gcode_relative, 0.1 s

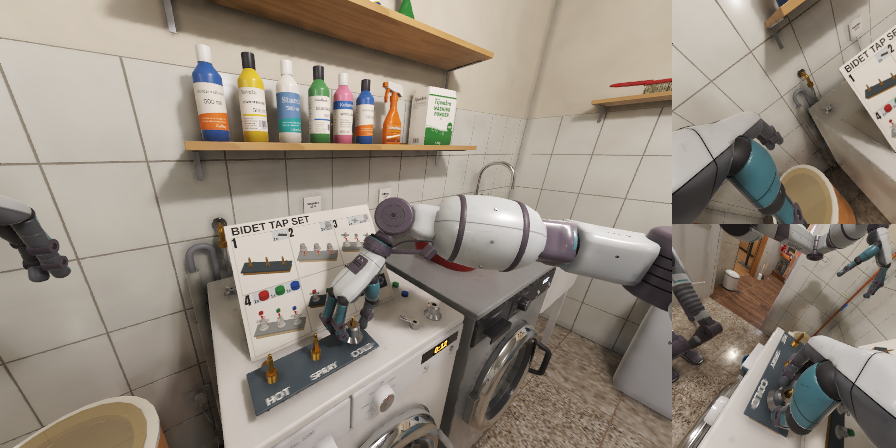R 602 -240 65, 1 0 -100, -10 100 0, 33, tips 21 31 153, 29 84 155, 6 84 154. L 642 223 262, 0 0 -100, -100 0 0, 119, tips 22 14 152, 30 -130 154, 6 -130 154. Base. Head -25 18. Camera 260 -40 432, 86 -40 -31, -42 -91 0

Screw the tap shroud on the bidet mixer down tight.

T1 G91 G1 X0.5 Y-0.6 Z0.7 A0.3 B-0.1 C11.4 S32.7
